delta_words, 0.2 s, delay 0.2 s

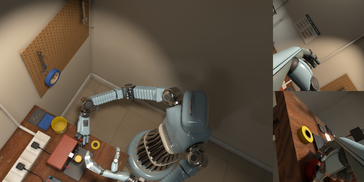R -76 1617 386, -34 94 -10, 18 -3 -98, 71, tips 16 45 128, 26 132 127, 6 133 127, -9 63 71, -21 60 62. L 48 1117 202, -16 -9 98, 99 -6 15, 108, tips 16 -23 126, 25 -155 127, 7 -155 127, -11 -156 122, -28 -156 103. Camera 1637, 16 90 41, 98 -18 0

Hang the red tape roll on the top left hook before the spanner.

R down 1 away 1 tipaway 0 close 14t500510500i500495500m500495500r500500500l500500500 L right 0
